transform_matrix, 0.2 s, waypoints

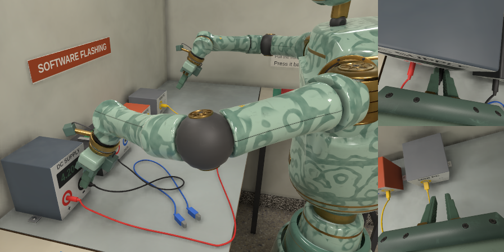R 611 -359 127, 49 1 -87, 0 -100 -1, 20. L 671 288 54, 47 1 -88, -1 -100 -1, 11. Base. Camera 243 851 511, 24 -88 -42, -96 -26 0
right matrix: 0.874 0.002 0.486 0.611 -0.002 -1.000 0.006 -0.359 0.486 -0.006 -0.874 0.127; gripper: 0.020
left matrix: 0.883 -0.007 0.469 0.671 -0.011 -1.000 0.007 0.288 0.469 -0.011 -0.883 0.054; gripper: 0.011
base: 0.000 0.000 0.000

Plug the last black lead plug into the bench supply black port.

left matrix: 0.888 -0.007 0.461 0.669 -0.010 -1.000 0.005 0.289 0.461 -0.009 -0.888 0.055; gripper: 0.025
